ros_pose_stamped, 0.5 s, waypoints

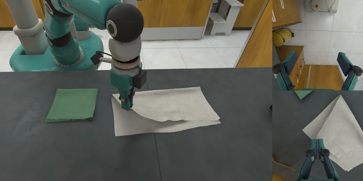R 368 -642 976, 0 1 -100, 55 84 1, 2. L 436 -54 1090, 0 0 -100, 0 100 0, 96. Camera 368 -983 1350, 5 73 -69, 100 -5 2
right_pose: {position: {x: 0.3684, y: -0.6422, z: 0.9758}, orientation: {x: -0.285, y: -0.958, z: -0.004, w: 0.001}}
right_gripper: {position: 0.0024}
left_pose: {position: {x: 0.4357, y: -0.0536, z: 1.0897}, orientation: {x: 0.000, y: -1.000, z: 0.001, w: 0.000}}
left_gripper: {position: 0.0960}

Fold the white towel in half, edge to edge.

right_pose: {position: {x: 0.3562, y: -0.6576, z: 0.9381}, orientation: {x: -0.336, y: -0.942, z: 0.001, w: 0.000}}
right_gripper: {position: 0.0043}
left_pose: {position: {x: 0.4357, y: -0.0534, z: 1.0897}, orientation: {x: 0.000, y: -1.000, z: 0.001, w: 0.000}}
